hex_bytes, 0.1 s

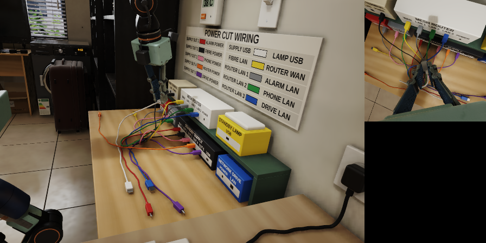R -53 212 757, 18 95 28, 83 1 -56, 15. Camera 1129, 3 36 93, 100 -8 0

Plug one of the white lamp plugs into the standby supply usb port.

7BE92F7EB7D380189AFFF
